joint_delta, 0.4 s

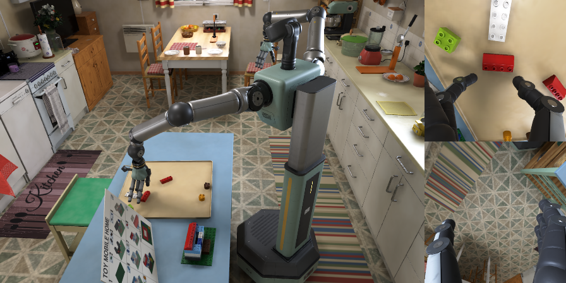R joints -29 138 29 95 -75 40 35, 528 -390 396, 0 0 -100, 0 100 0, 126, tips 0 -75 145, 23 74 147, 0 74 147, -23 74 147. L joints -21 100 -17 78 -54 16 -153, 337 713 72, -1 0 -100, 55 -83 -1, 56, tips 0 37 145, 23 -103 129, 0 -36 147, -23 -102 129. Torso joints 786. Base. Camera -769 1164 1112, 64 -52 -56, -65 -76 -3

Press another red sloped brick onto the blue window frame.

R500499500501500500500500 L370486598482542497514501t500500500i500500500m500500500r500500500 B500500500
